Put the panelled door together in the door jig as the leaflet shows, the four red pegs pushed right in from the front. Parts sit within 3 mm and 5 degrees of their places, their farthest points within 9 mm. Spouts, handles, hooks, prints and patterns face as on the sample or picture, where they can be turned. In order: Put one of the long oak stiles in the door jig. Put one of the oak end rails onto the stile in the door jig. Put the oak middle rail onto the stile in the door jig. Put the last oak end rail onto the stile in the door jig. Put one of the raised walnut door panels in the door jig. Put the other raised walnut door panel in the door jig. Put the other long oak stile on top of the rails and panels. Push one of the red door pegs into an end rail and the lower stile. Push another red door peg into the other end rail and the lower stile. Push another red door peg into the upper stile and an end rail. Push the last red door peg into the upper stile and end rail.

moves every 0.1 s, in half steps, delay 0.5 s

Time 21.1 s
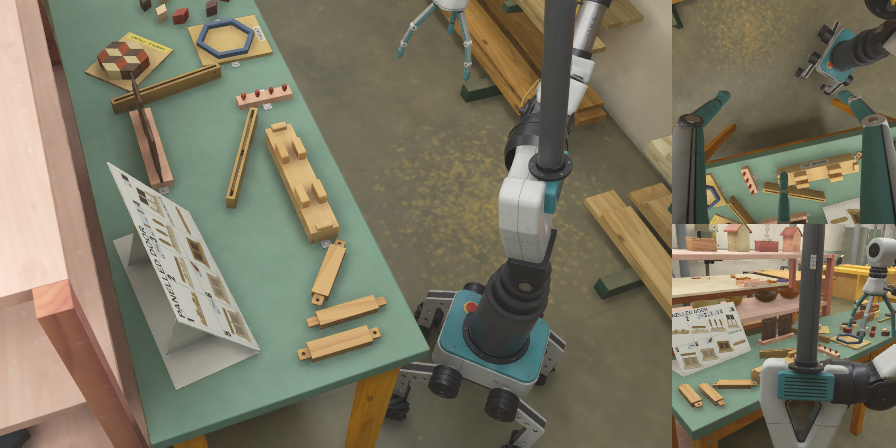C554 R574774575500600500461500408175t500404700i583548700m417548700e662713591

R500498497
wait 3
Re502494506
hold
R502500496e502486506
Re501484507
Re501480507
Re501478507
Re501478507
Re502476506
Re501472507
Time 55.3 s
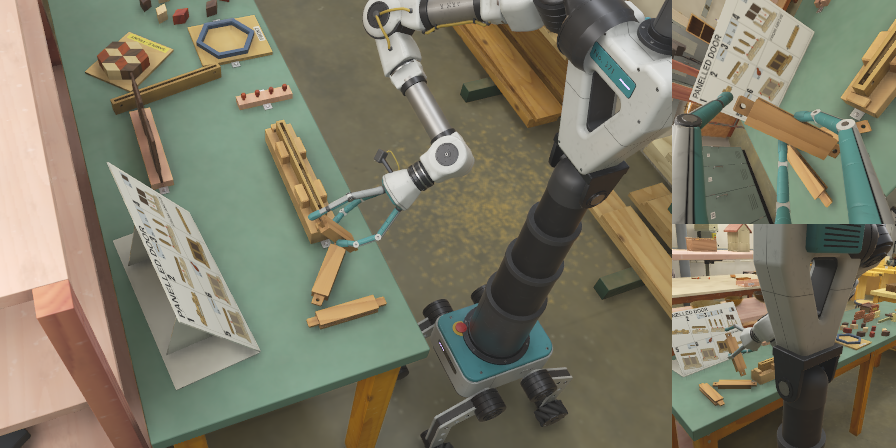C554 R513803464421556475552583521083t500408700i524511702m477511702e542740563

R492488577484496535500
R484496554488498527500
R475504523
R471508502
R481508495500500503500
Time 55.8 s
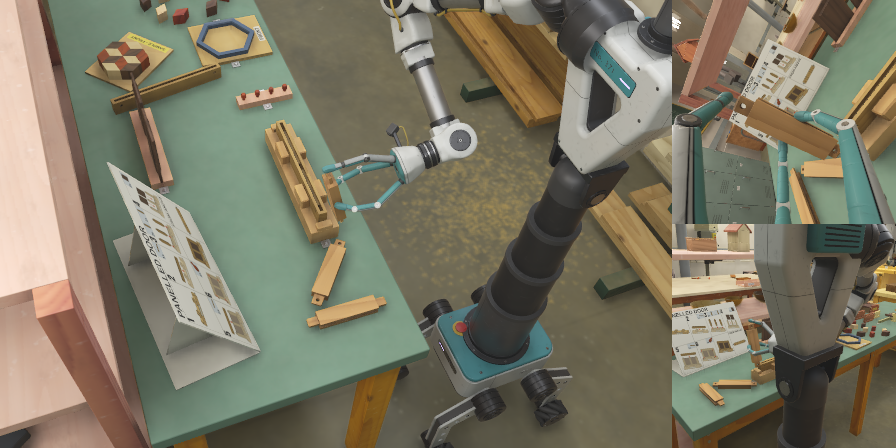C554 R513797485409524467522597509083t500408700i524511702m477511702e552736580

hold
hold
hold
hold
R500502497499500498500
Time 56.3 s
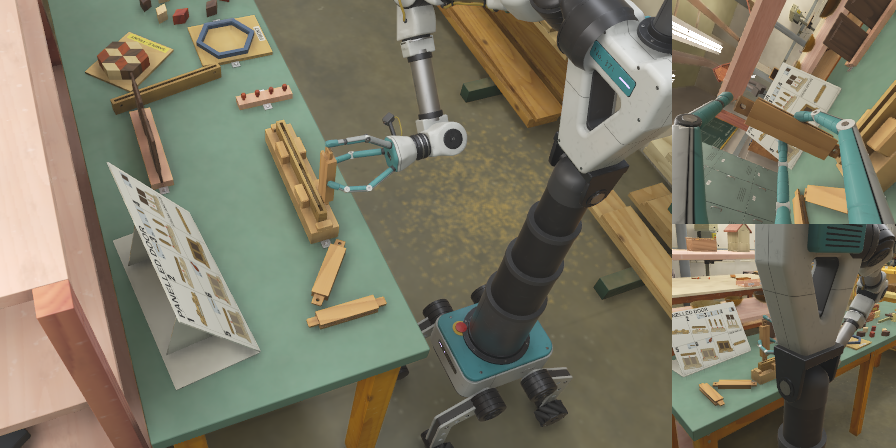C554 R509795495407504464504600501083t500408700i524511702m477511702e556735586

R500506497500500497500
R499512498500500497500
R500514497500500497500
R502514499500500497500
R502514499500500497500
R502512499502500493500
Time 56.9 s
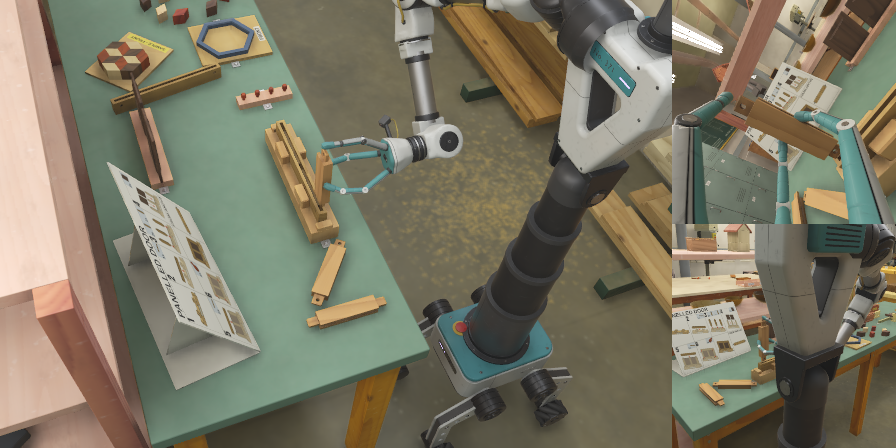C554 R507797495407504464504600501083t500408700i524511702m477511702e556736585

R502510499504500489500
R502506499504500489500
R502506499504500489500
hold
R504504499t500503501
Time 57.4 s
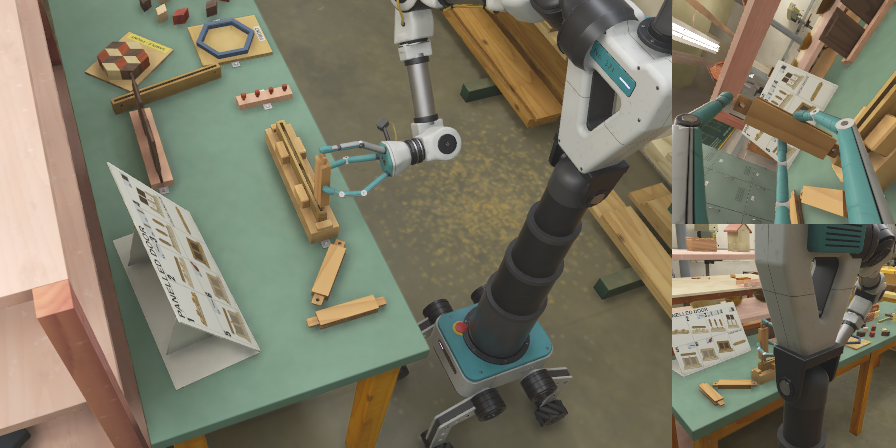C554 R507800495407506464506600501082t500408700i524508702m477509702e556736585

Rt500505501
Rt500508502
Rt500510502
Rt500511503
R504502499t500512504
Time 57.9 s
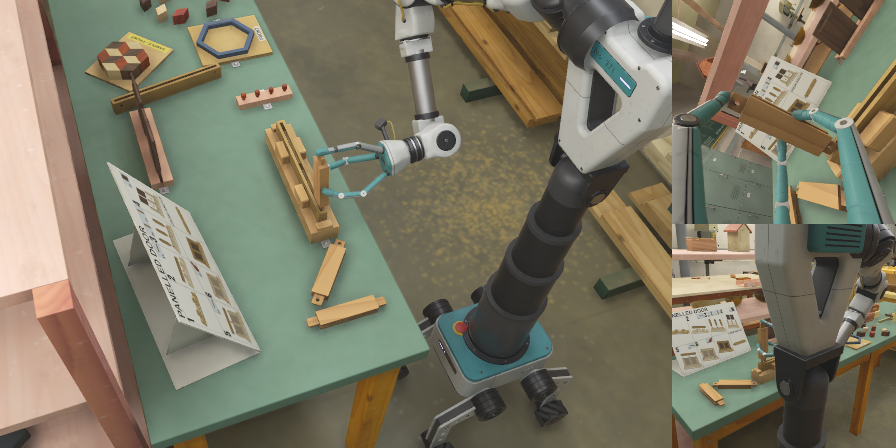C554 R507801495407513465512599503083t500406699i524507702m477509702e556735586

R504498499
R504494499500498500500
R506492501498498504500
R506492501498498507500
R504492499498498507500
R503494498498498507500
R503494498
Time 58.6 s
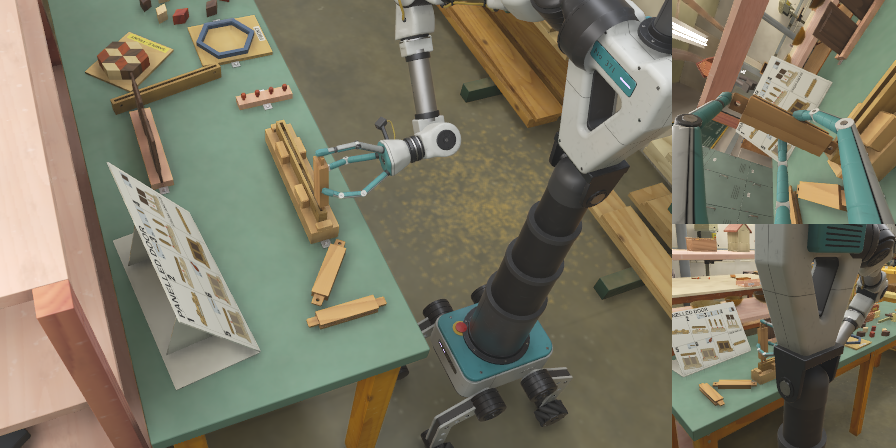C554 R507801495407513465512599503081t500409700i524509702m478510702e556735586

Rt500493497
R503496498500500500500t500488495
Rt500486494
Rt500496499
Rt500504502m512497497
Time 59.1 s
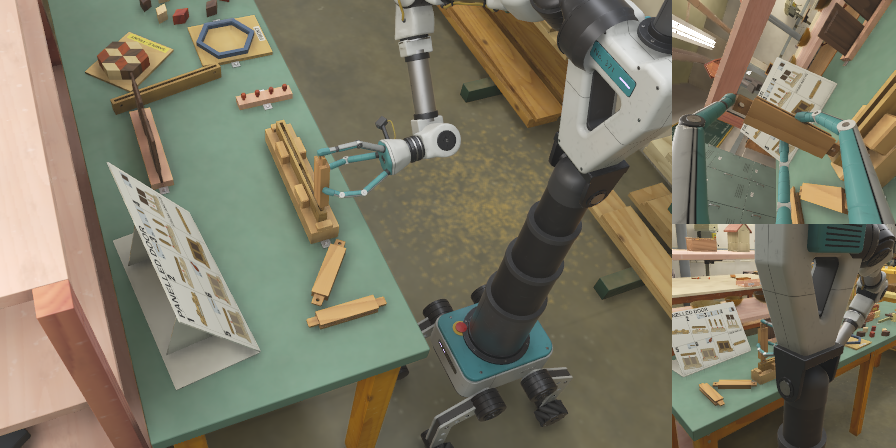C554 R507799495408508463508600502080t500413701i524513702m477513702e556735586

Rt500507503
R503496500
R503496500500500503500
R504496502498498507500
R504496502497496510500
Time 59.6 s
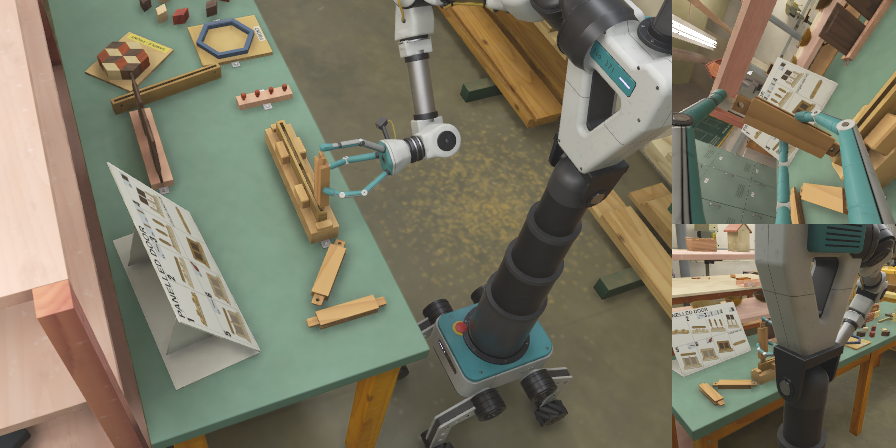C554 R507799495408508463508600502088t500401697i524512702m477512702e556735586

R504500502496496508500
R503506500
R504512499
R503512498
R502510499502500496500
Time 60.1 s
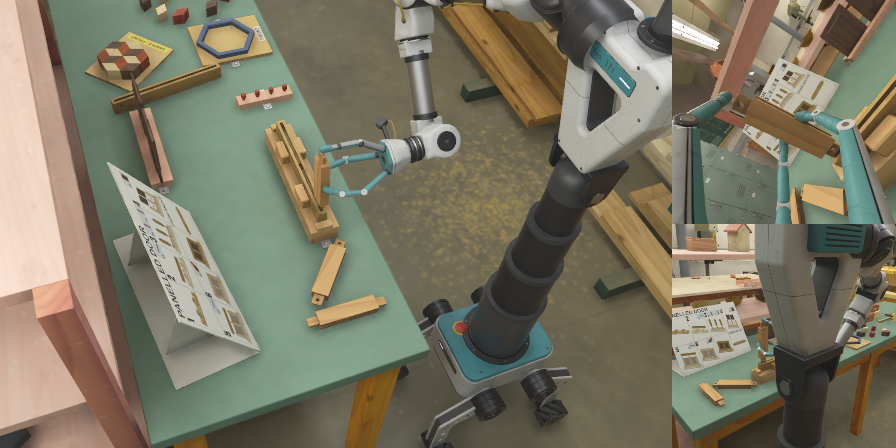C554 R507799495408506462506600501084t500407699i524512702m477512702e556735586

R502508499504500492500
R503506500505500491500
R504506499505500491500e496484508
R502504499504500492500
hold
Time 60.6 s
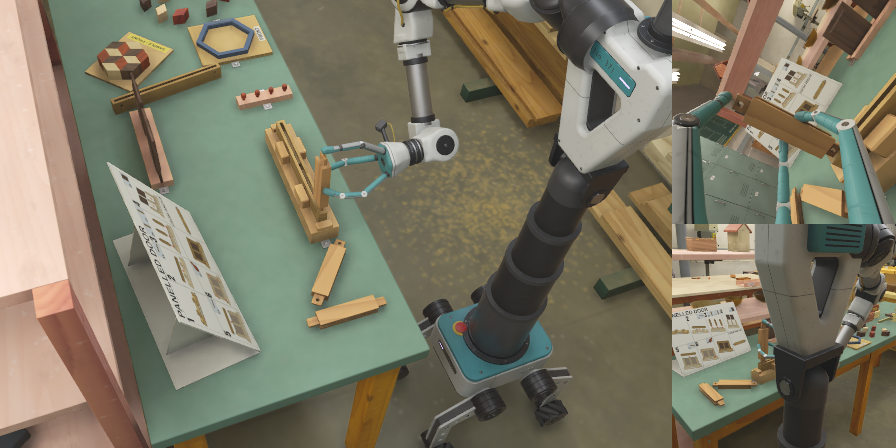C554 R507801495408503461503600500084t500407699i524511702m477512702e557737585

hold
hold
hold
R503502500
R502506499
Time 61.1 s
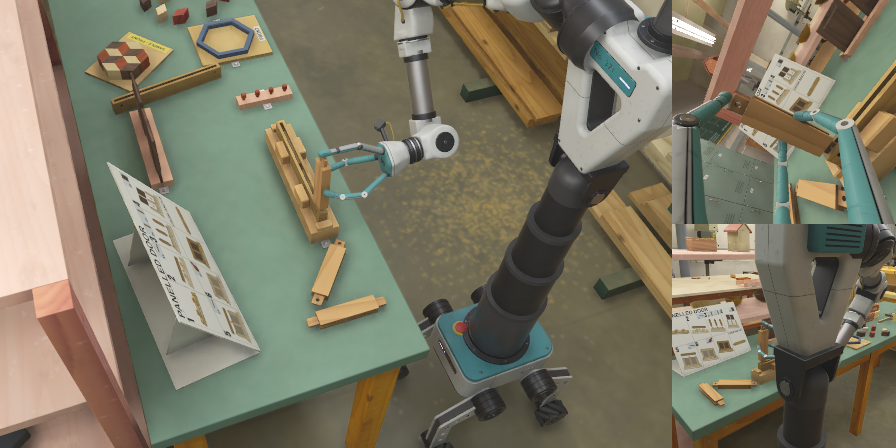C554 R507803495408510461509600503083t500407699i524510702m477510702e556735586

R503516498
R503522498
R504528499
R503528500502500499500
R502522499
R502518499t500505502i489502498
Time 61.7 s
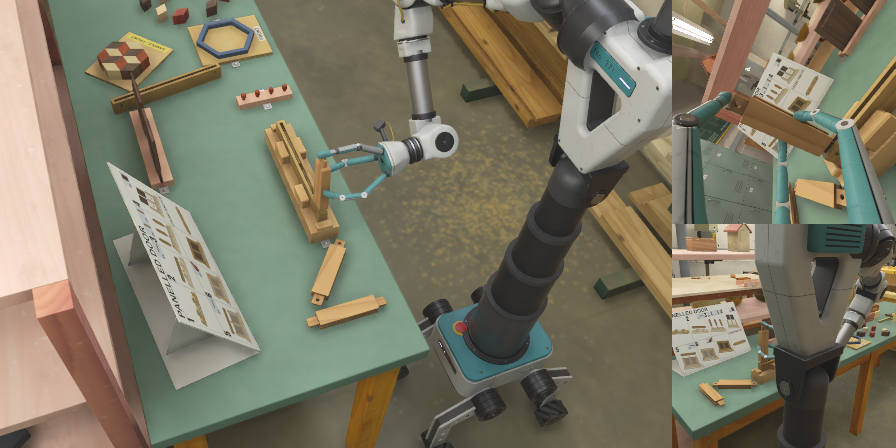C554 R507804495408510461510599503083t500407699i524510702m477510702e556735586

Rt500512504i489503498
Rt500516506
Rt500519506i490504499
Rt500520506
hold
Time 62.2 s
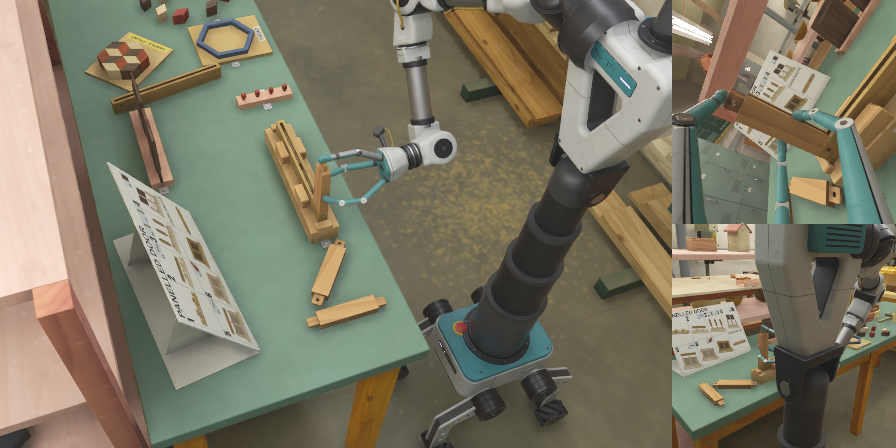C554 R507808495408510461510599503086t500401697i523507701m477509702e556738583

hold
Rt500512503i513507501m487507501
Rt500515504i514508501m486508501
Rt500518505i515507501m485508501
Ri512506500m487507500
Ri506504499m493504499
R503508500i502502499m497501499
Rm501499500
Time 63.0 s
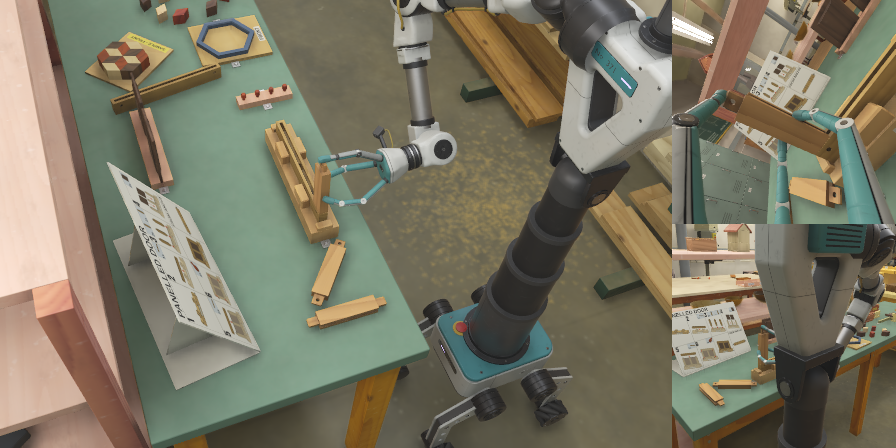C554 R507808495408510461509600503088t500402698i525509702m476511702e556738583

Ri499499500
Rm501500500
hold
hold
R503500500500500500500
R503490500
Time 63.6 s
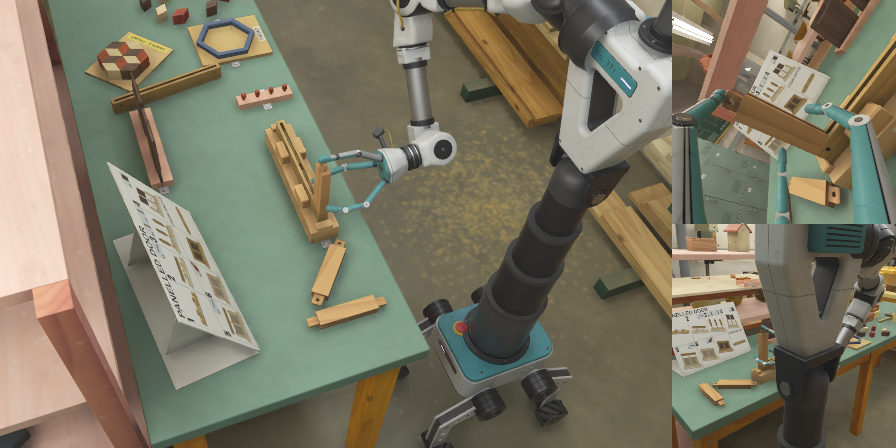C554 R507809495408510461509600503115t500401697i542518702m458520702e556739583

R506476501498500504500t500520506
R512466503498500507500t500520505
R529468508496500508500t500517504
R546476510t500509502e509496511
R554490501502500499500t500495499
R553500484504500489500t500482495
R541510458510498477500t500484496i500502499m500501499
R530516438512498467500t500493498i499504498m500502498
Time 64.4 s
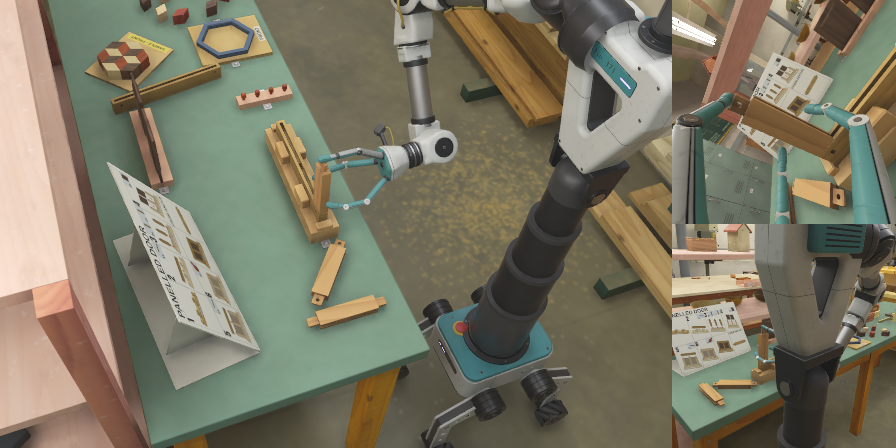C554 R508805495408508461507600502105t500414701i541518702m459520702e556738584

R523520423515496460500t500501500i499505498m500503498
R519522417515496458500t500503501e475500474
R514522415517496456500
R509522417518496455500
R503520419518496455500
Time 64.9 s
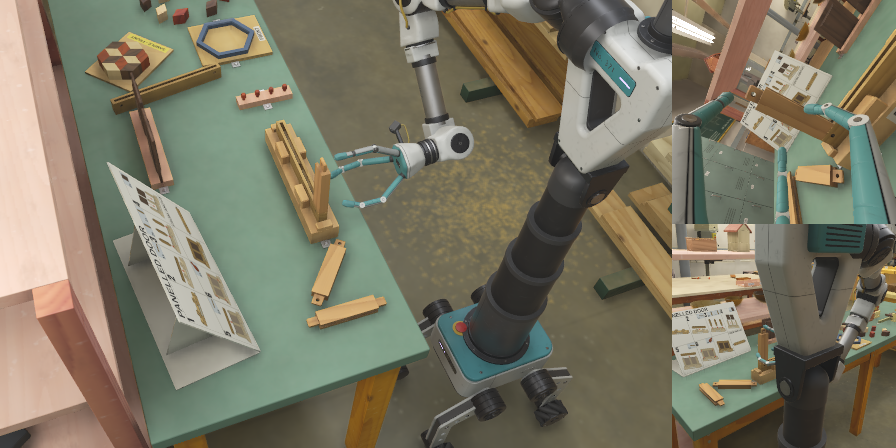C554 R517804494409512461512599504110t500406699i541518701m459520702e558738585

R497518421515496455500i500501500
R492516422515496455500
R486516424517498454500
R485514426518498455500e444474435
R484514428518500455500e442468429
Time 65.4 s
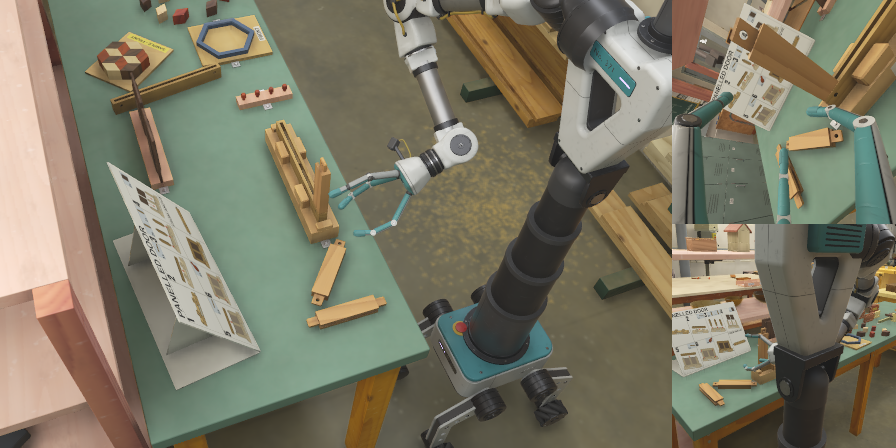C554 R520812477418544463541590515110t500408700i540523700m459523700e552740578

R484512431519500457500
R484510434521502456500
R484508434522502457500
R485508436524504456500
R485510436524504456500
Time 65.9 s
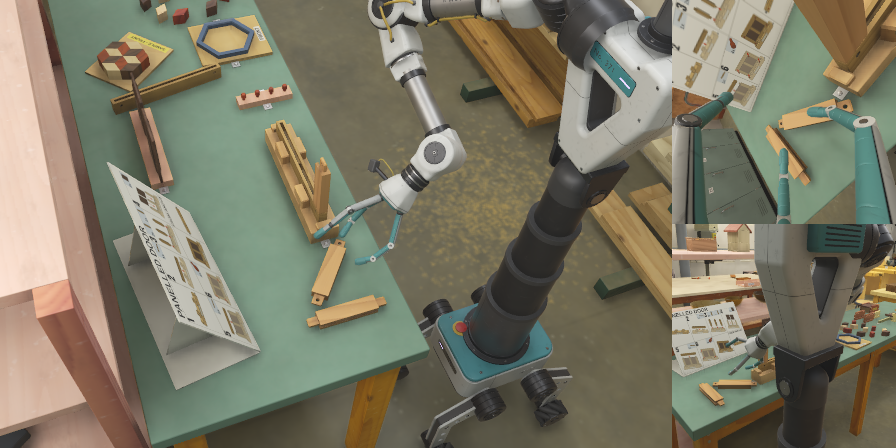C554 R519818461439572468568569526110t500408700i540524700m459523700e542738566

R485510436522504457500
R485510436522504457500
R485512438521504458500
R490518445517504464500
R495526458513502472500
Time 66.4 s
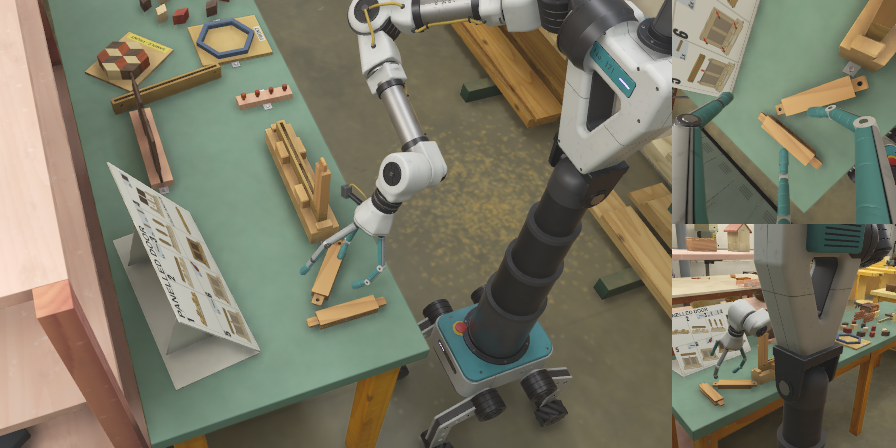C554 R516822447465592481585539534110t500408700i540524700m459523700e531731547

R504534476509502483500
R508534491505500491500
R509524498
R506512501500500500500
hold
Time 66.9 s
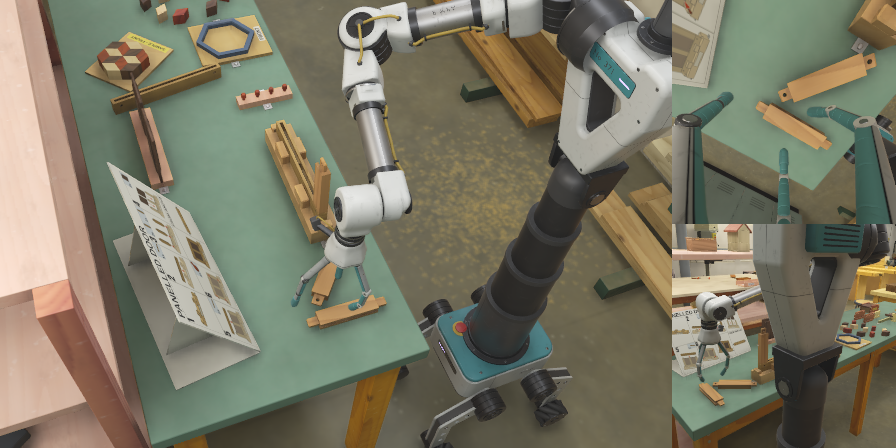C554 R514826435495600497594506535110t500408700i540524700m459523700e525726524

hold
hold
R504504499
R506514501
R508526501
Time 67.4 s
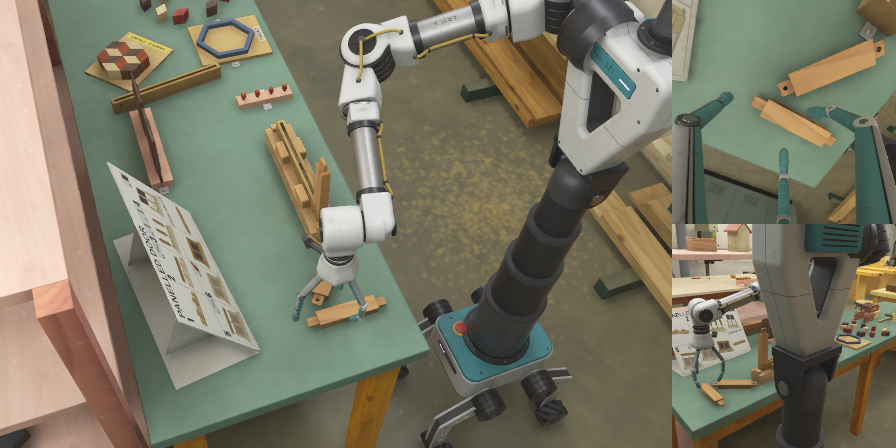C554 R515832432503600501594496534110t500408700i540524700m459523700e526729517

R510534503
R511534501
R508532501
R508528501
R510526503
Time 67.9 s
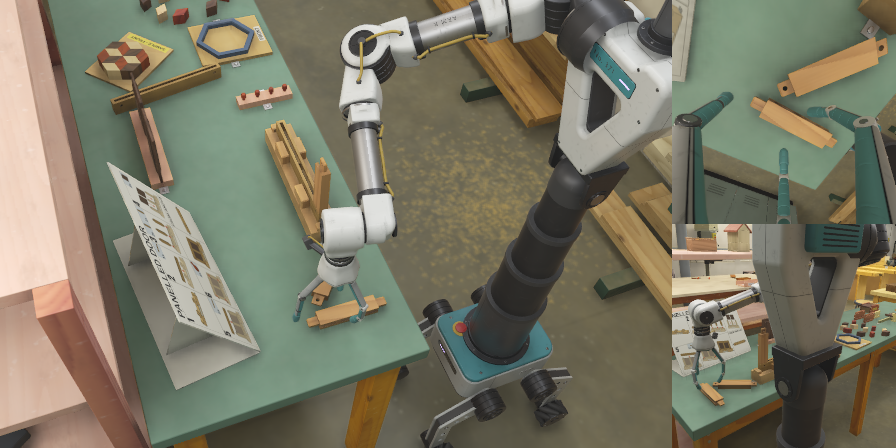C554 R516834432503600501594497534110t500408700i540524700m459523700e527730517

R507518502
R506512501
hold
hold
hold
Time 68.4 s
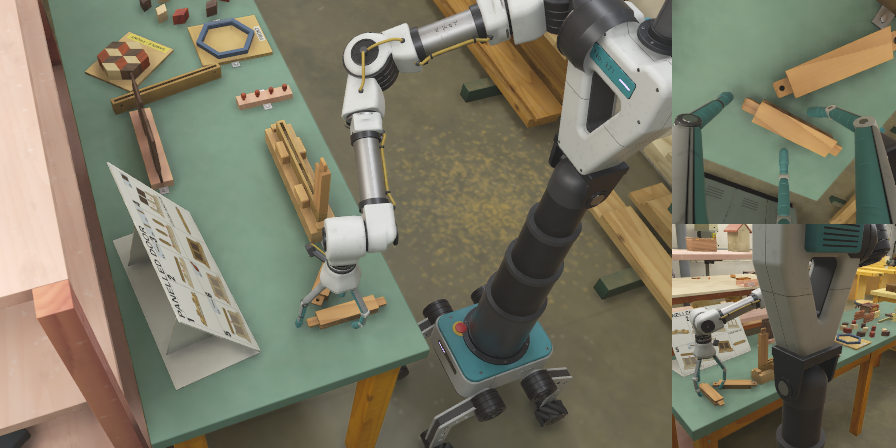C554 R517841433503600501594497534110t500408700i540524700m459523700e528734516

Ri489493500m512494500
Ri490494501m511494501
Ri490494501m511494501
Ri490494501m510494501
Ri489494500m511494500
Ri489494500m511493500
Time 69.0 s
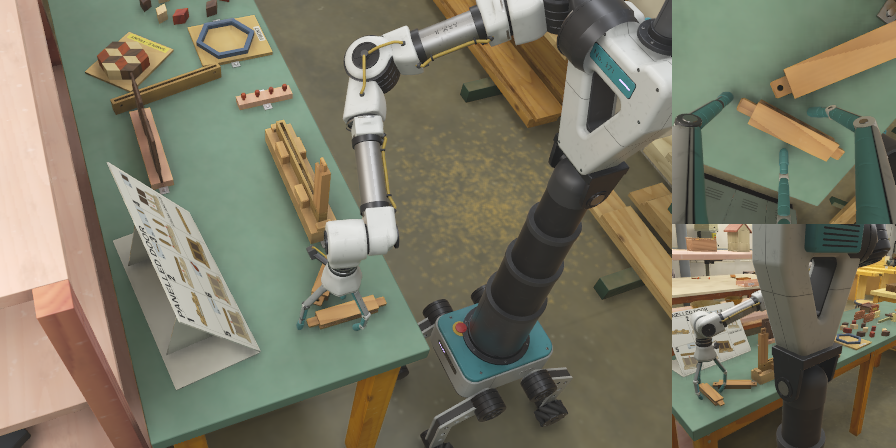C554 R518844433503600501594497534110t500408700i540523700m460523700e529735516

Ri489493499m512493499
Ri488493498m513493498
hold
Ri488497498m511497497
Ri489499498m511499498
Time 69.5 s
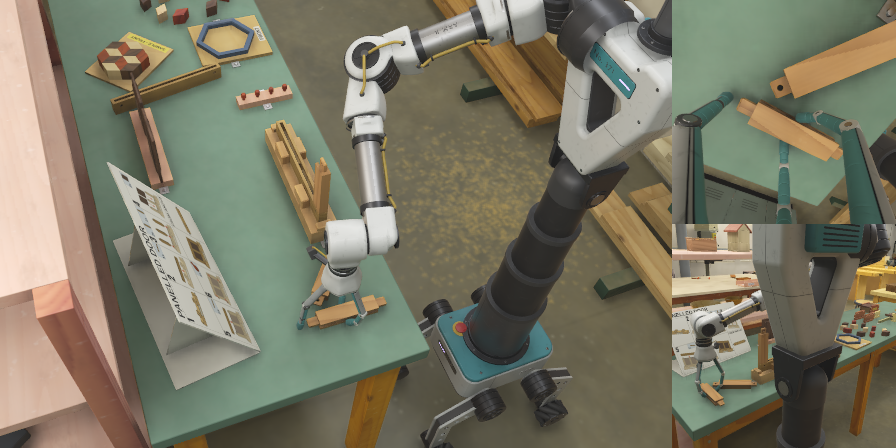C554 R518844433503600501594497534083t500408700i523513701m478513701e529735516

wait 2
R500492500
R502480499
R503460500498500501500
R506444501498500504500
R507438502494498512500e485468532
R511438504490498520500e488472543
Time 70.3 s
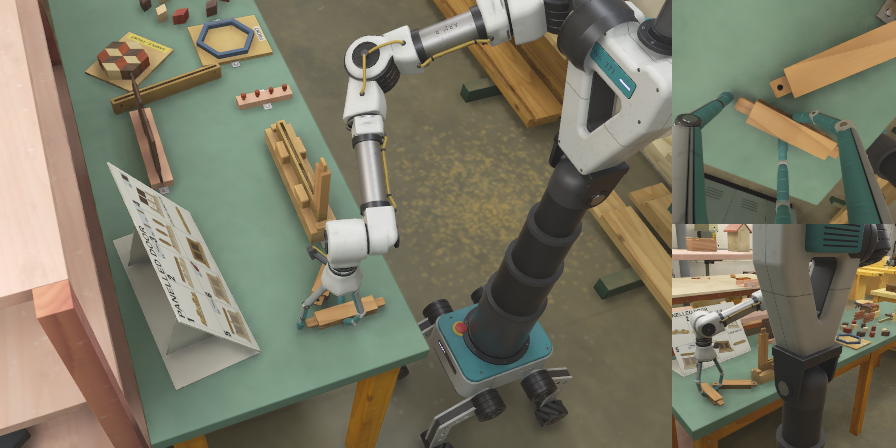C554 R518843433503600501594497534078t500408700i521510702m480509702e529735516

R515444509487500528500e493482556
R520446512482500535500e498490562
R522450518480500539500
R524450524478500540500
R525452529477500541500
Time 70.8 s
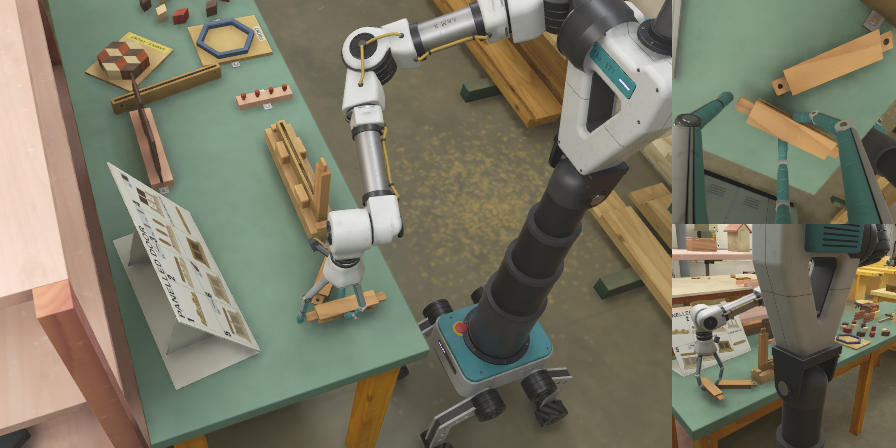C554 R518836433500600500594500534078t500408700i521510702m480509702e527731519

R526452536477500541500
R526454543477498541500
R527454550477498541500
R527454557477500541500
R528454565477500541500
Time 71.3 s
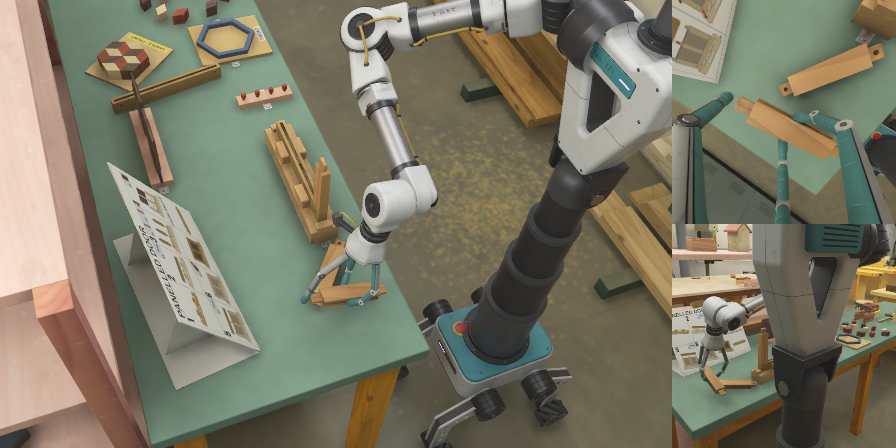C554 R519824436475596487590528533078t500408700i521510702m480509702e527729532

R528456567478500543500
R528456567478500543500
R528456567478500543500
R526456566477500541500
R527458563477500541500
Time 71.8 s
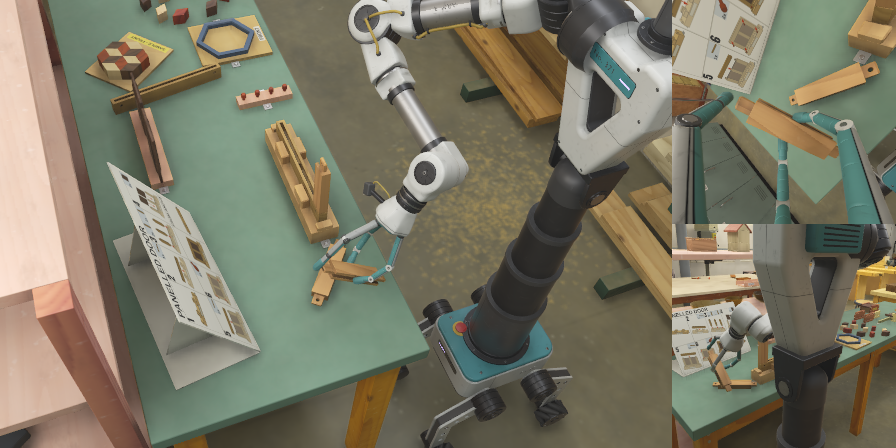C554 R523814445448580471577559526078t500408700i521510702m480509702e533735548

R524462560478500540500e554512569
R521470547482500532500e547510557
R516478533487500523500
R510484515
R504492505498500507500
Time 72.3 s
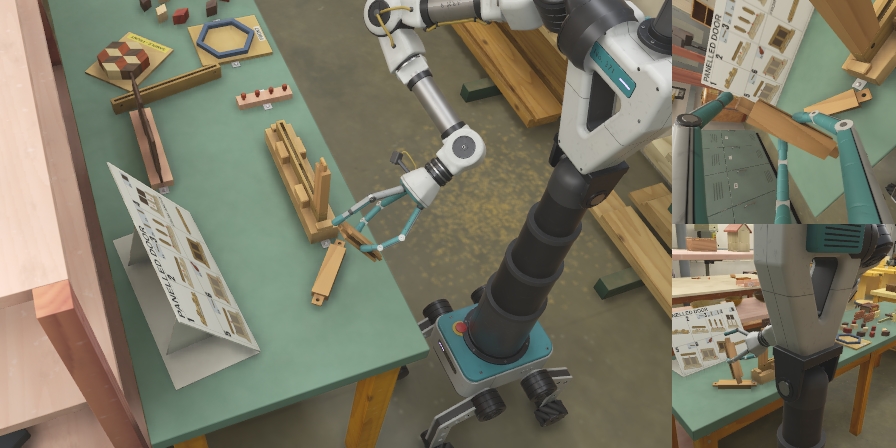C554 R526803459427555460554583514078t500408700i521510702m480509702e542739565

hold
hold
hold
B499497501
B496489501
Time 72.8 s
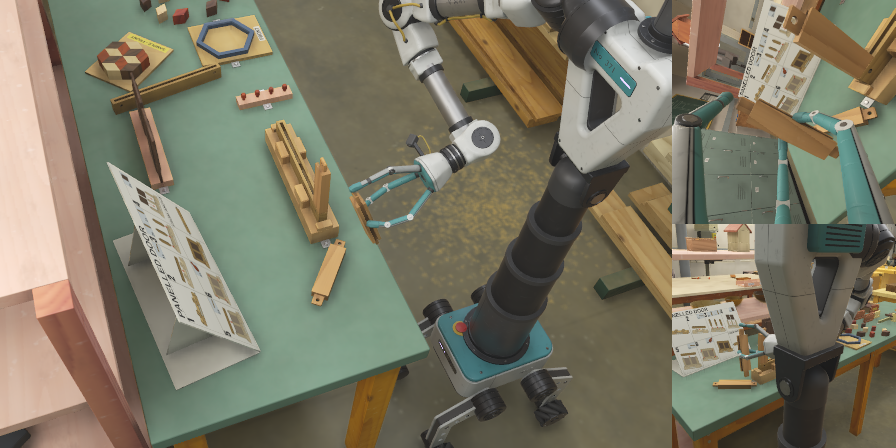C554 R530796468417533455536593503078t500408700i521510702m480509702e550741575

B491476500
B486464500
B483454500
B480447500
B478443500
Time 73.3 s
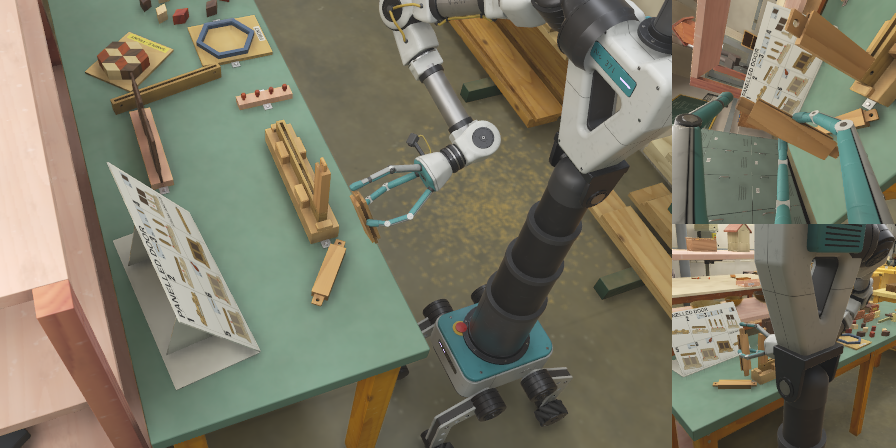C554 R529795468417532455535594503078t500408700i521510702m480509702e551742575

B478443500
B479445500
B480449500
B482456500
B486465500
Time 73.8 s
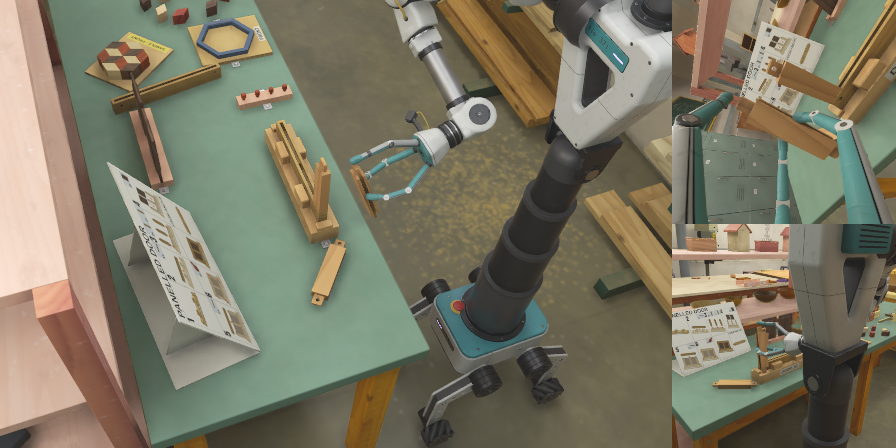C554 R529795490417532455535594503078t500408700i521510702m480509702e551740598

B491476500
B495488500
hold
hold
hold
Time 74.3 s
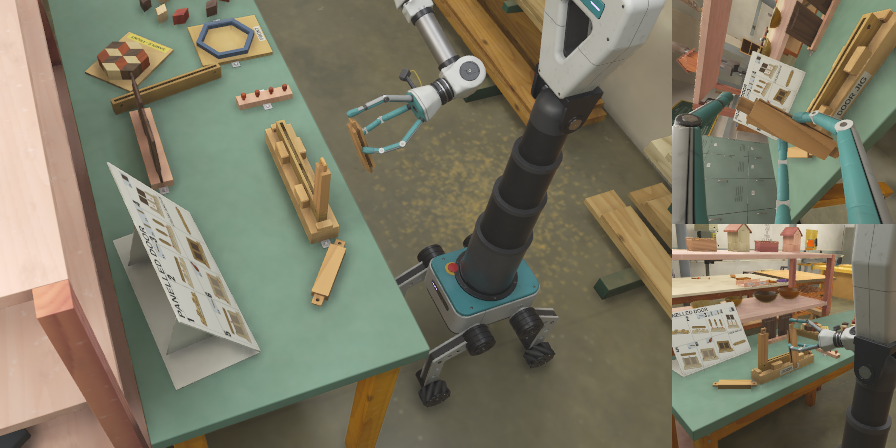C554 R528795523417532454535594503078t500408700i521510702m480509702e550741628

hold
hold
hold
hold
hold
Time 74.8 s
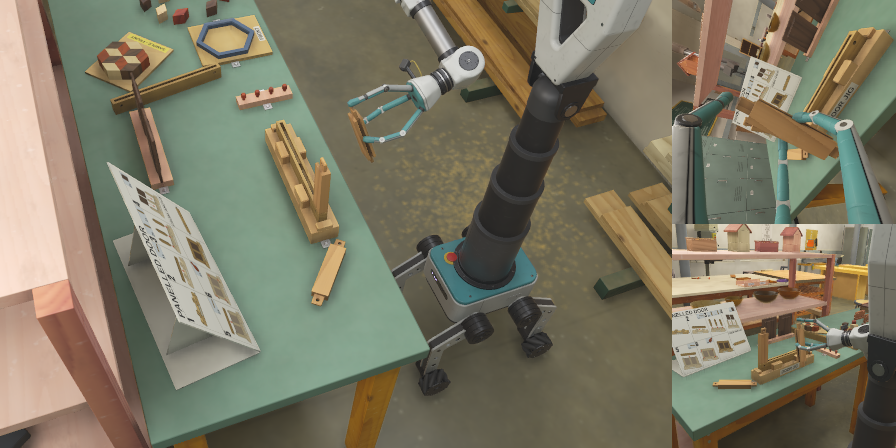C554 R529795529417532454535594503078t500408700i521510702m480509702e550743634

hold
hold
R473496501503504510500
R440496501504508522500
R410496499503510530500
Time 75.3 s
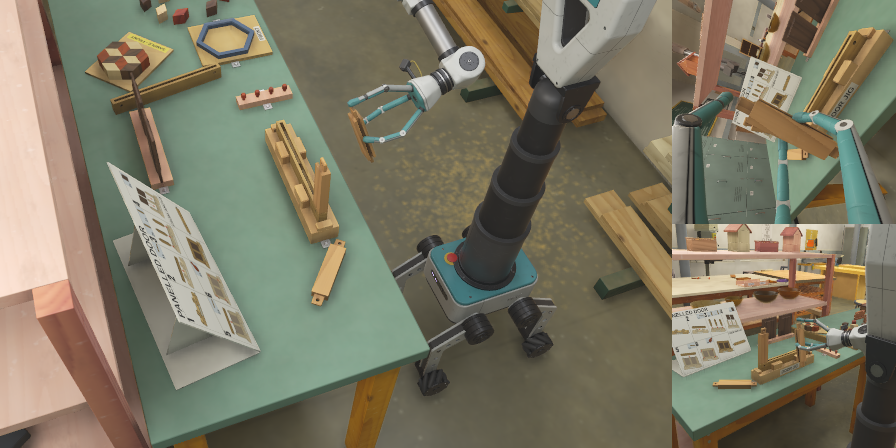C554 R529795529417532454535594503078t500408700i521510702m480509702e550741636

R398498496502512534500e482500474
R394498494499512534500e479502470
R400500492498510532500e481504469
R413504490497506525500e485504474
R429508487498504517500e487502477
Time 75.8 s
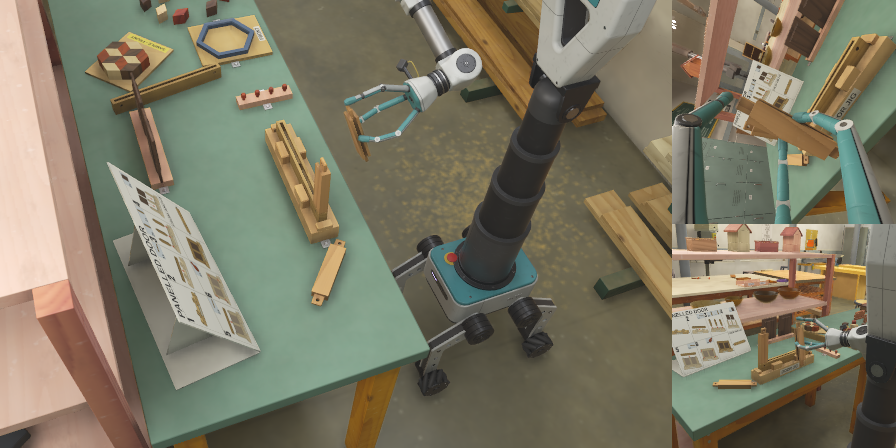C554 R524795530415528456530595503078t500408700i521510702m480509702e549742635

R452510487
R470510491
R485504494
hold
hold
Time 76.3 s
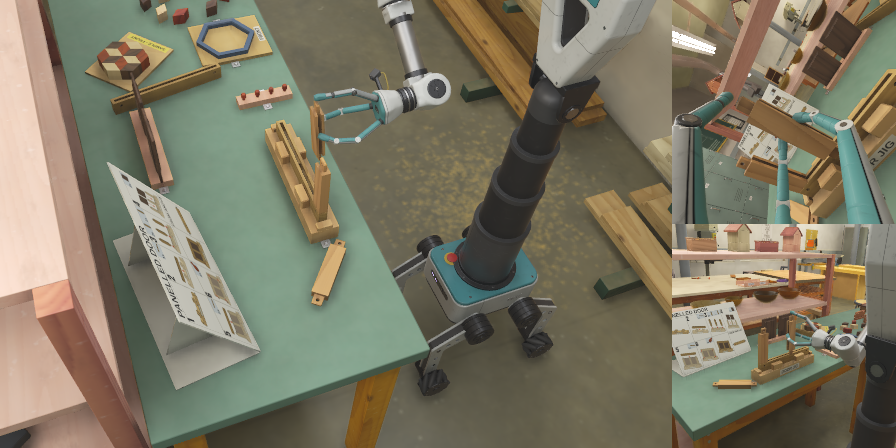C554 R502794529407507463507600501078t500408700i521510702m480509702e545743628

hold
hold
hold
R503498500
hold
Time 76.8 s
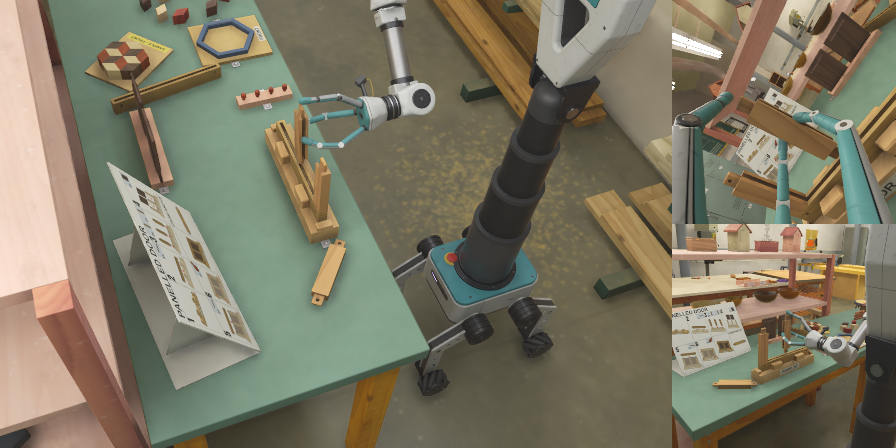C554 R494796528407503464503600501078t500408700i521510702m480509702e544743625

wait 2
R503502500501500502500
R504508499
R504514499500498503500
R504516499
R504516499500500500500
R504514499503500498500
R502510499503500495500
R502508499504500489500
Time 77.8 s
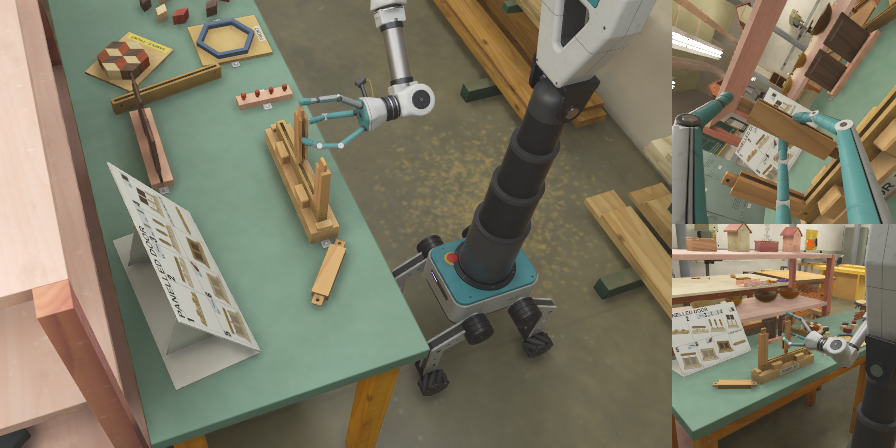C554 R494797528407503464503600501078t500408700i521510702m480509702e544744625

R500506500504500489500
R502504499504500492500
R503502498503500495500
hold
hold
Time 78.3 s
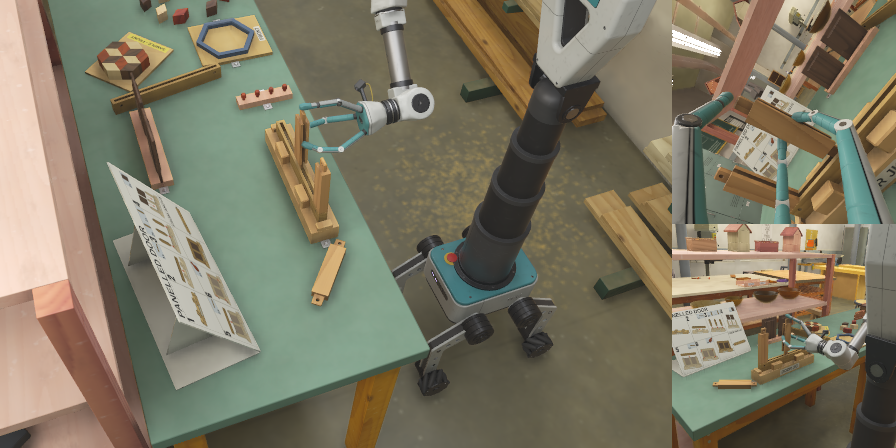C554 R495800528407505463504600502078t500408700i521509702m480508702e545745624

hold
R503504500
R503508500
R503518500
R502524499
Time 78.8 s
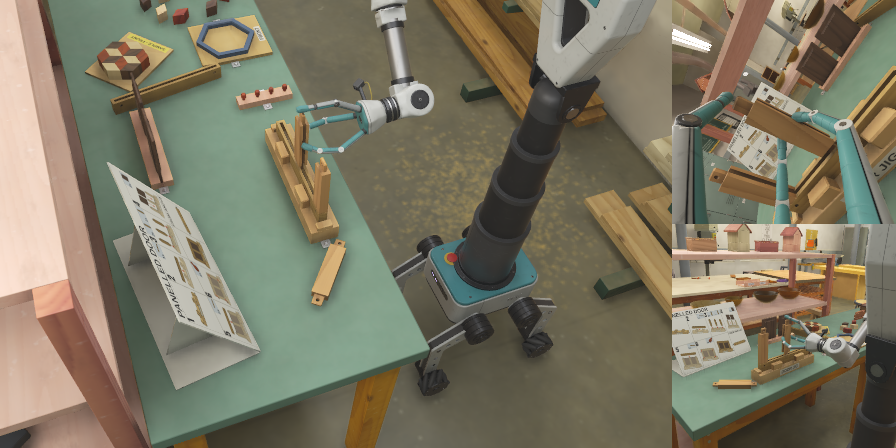C554 R494802528407510464509599505077t500408700i521508702m480507702e545744625

R503528498500500497500
R503528498e498506491
R502524499
R503518500
Rt500503501
Rt500508502i490502498
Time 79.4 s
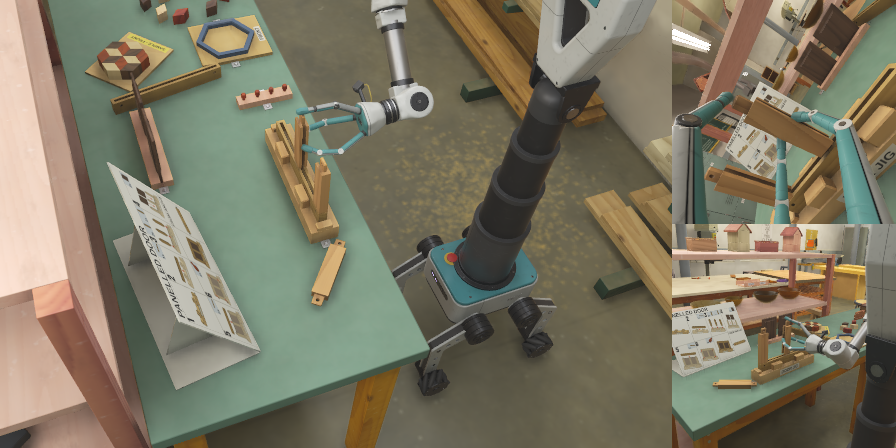C554 R494804528407510464509599505077t500408700i521508701m480506702e545745625

Rt500513503
Rt500516504
Rt500519505
hold
Ri513507501m488507501
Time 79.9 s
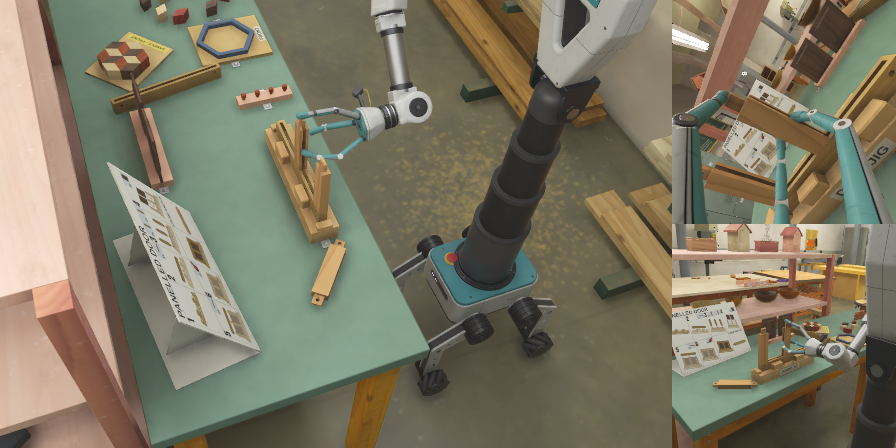C554 R494808528407511464510599504080t500403698i521506701m480505702e545746623

Ri514507501m487507501
Ri515507502m486506502
Ri513507500m487506500
Rt500517505m489506499
Ri504503499m493505499
hold
Rt500518505
Rt500519505
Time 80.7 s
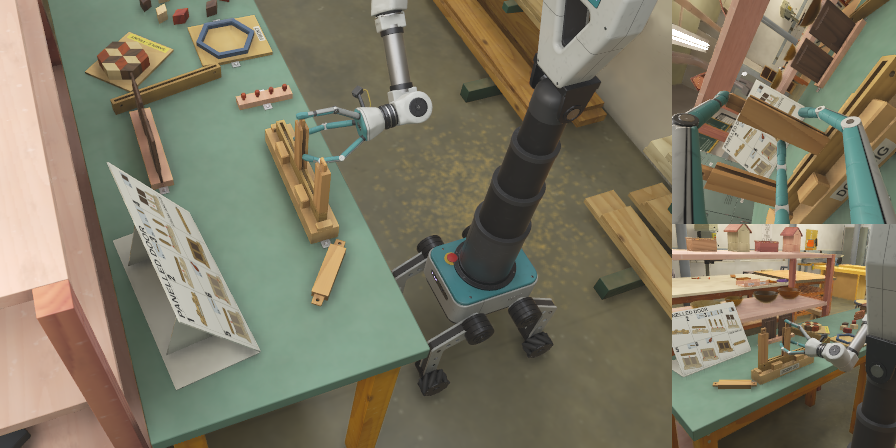C554 R494808528407511464510599504097t500405698i534514702m468513703e545746623

Rt500520505
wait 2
R503502500500500500500t500519505
R504492499500500503500
R506478501498500504500t500519505
R512466503498500507500
R527468509496500508500t500511503
R545474513495500507500t500499500
R556482510493500501500t500483496
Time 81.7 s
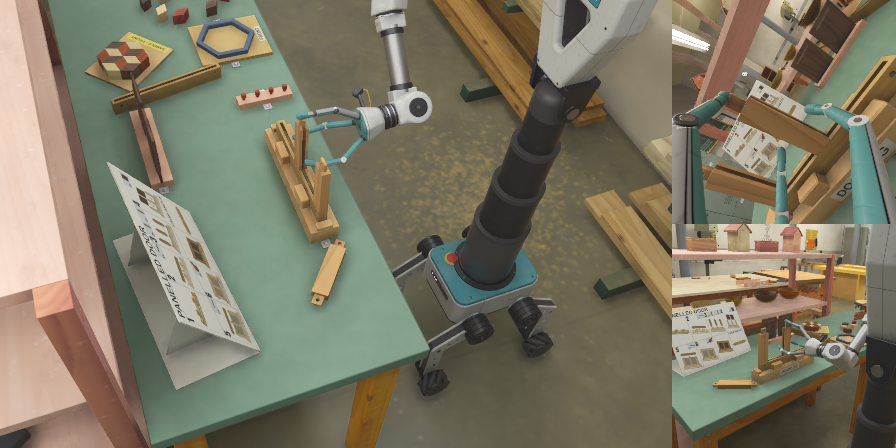C554 R494807528407510464509599504110t500406699i541519702m458519702e545746623

R558486500488500491500t500485496i499501499m500502499
R552490485484500482500t500492497i499503498m501503498e505502506
R545492470481500472500i500504498m501503498e501498502
R540494461478500466500t500501500m500503499e500498500
R538494458476500463500m500502499e500498503
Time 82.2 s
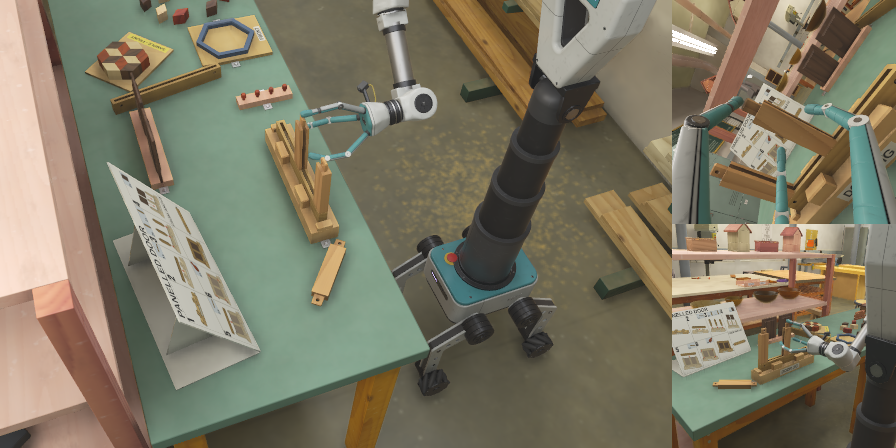C554 R498802529407506463505600502100t500422703i541519702m458519702e546746625

R536494459475500461500i500501500e500498503
R535494457475502461500
R531496458475504461500
R529498459475506461500
R524502463478508462500
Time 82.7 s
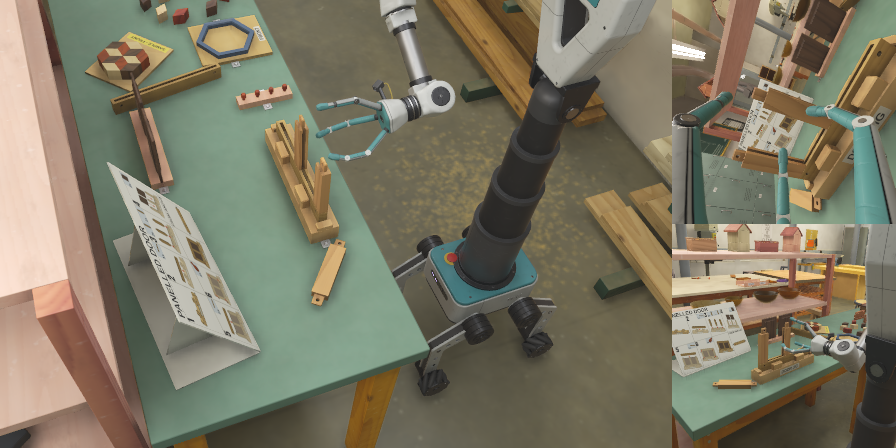C554 R508801526409515462520598491110t500408699i541522700m459522700e547747626

R521504466479510463500
R518506465479514463500
R517508466479516463500
R511510469482518464500e495508481
R508510471482520464500
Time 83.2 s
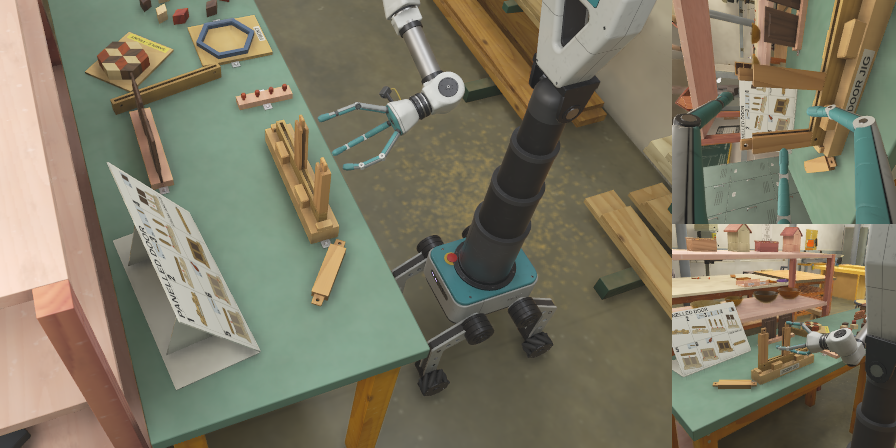C554 R515802517415533460546584472110t500408699i541523700m460523700e547748624

R505510471482522464500
R506514472483524462500
R506512472483524462500
R506512472483524465500
R505514473483524465500
